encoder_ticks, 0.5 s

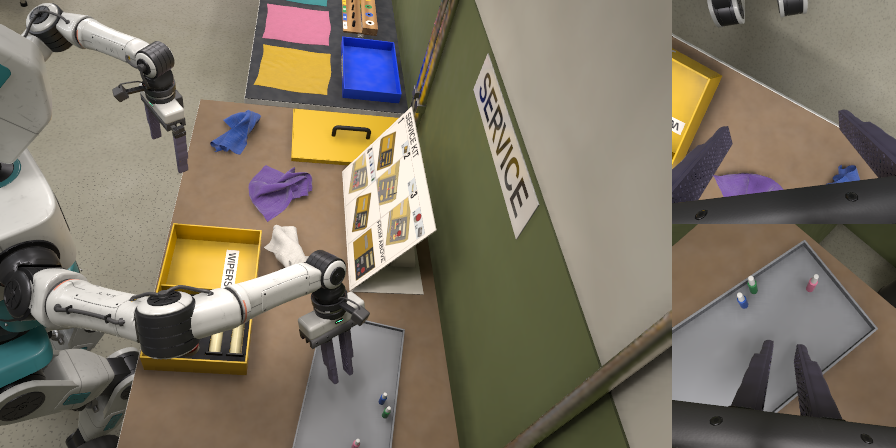R joints -39 125 20 76 -83 78 -81, 465 -619 93, -4 -43 -90, -100 7 1, 26. L joints 117 20 -93 88 -65 97 -110, 437 55 184, 0 0 -100, 0 100 0, 128. Torso joints 239. Base. Camera 67 -891 1131, 47 44 -77, 78 -61 13
1599,3475,2276,2910,1108,2940,1130,26,3381,2272,989,3055,1313,3148,792,128,239,0,0,2048

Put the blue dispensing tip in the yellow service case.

1341,3551,2372,2533,1223,2861,850,26,3381,2272,989,3055,1313,3148,792,128,239,0,0,2048
